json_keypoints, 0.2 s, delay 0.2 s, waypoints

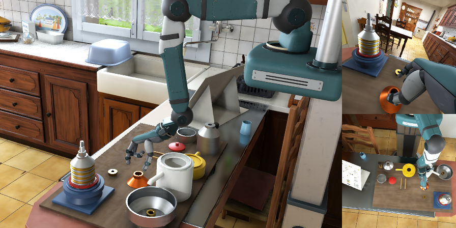R 469 192 85, 5 40 -91, 99 -13 0, 35, tips 15 12 124, 15 81 125, 6 44 74. Camera -49 1162 750, 35 -85 -39, -91 -40 6
{"arm": {"points": [462.7, 143.7, 194.9, 441.7, 195.8, 85.3, 496.4, 188.7, 85.4], "thumb": [15.2, 12.2, 124.2], "index": [15.5, 81.1, 125.4], "middle": [5.7, 43.6, 74.0]}}

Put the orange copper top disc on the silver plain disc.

{"arm": {"points": [458.1, 139.5, 182.9, 437.1, 191.3, 73.1, 491.9, 184.4, 73.3], "thumb": [15.4, 11.9, 124.2], "index": [15.5, 81.2, 125.4], "middle": [5.7, 43.6, 74.1]}}
